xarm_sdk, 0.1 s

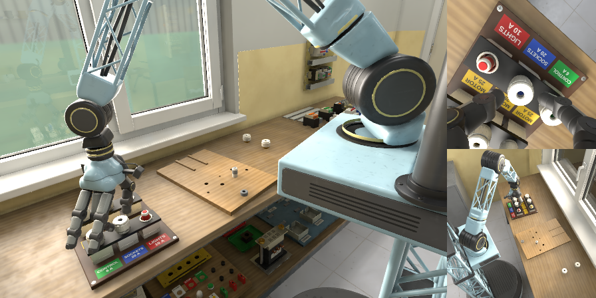R 553 395 102, -1 0 -100, -41 91 0, 47, tips 0 -36 176, 30 124 157, 0 34 178, -30 125 157. Camera -50 644 544, 60 -69 -41, -77 -64 -5
arm.set_servo_cartesian([552.6, 394.6, 102.4, 179.9, -0.4, -156.0])
arm.set_gripper_position(264)
arm.move_thumb(0.0, -36.3, 175.6)
arm.move_index(30.3, 124.4, 156.8)
arm.move_middle(0.0, 34.3, 178.0)
arm.move_ring(-30.3, 124.7, 156.8)

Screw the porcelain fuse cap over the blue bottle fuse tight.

arm.set_servo_cartesian([551.9, 394.0, 102.0, 179.9, -0.1, -129.6])
arm.move_thumb(0.0, -36.6, 175.5)
arm.move_index(30.3, 124.0, 157.1)
arm.move_middle(0.0, 34.5, 178.0)
arm.move_ring(-30.3, 124.8, 156.7)
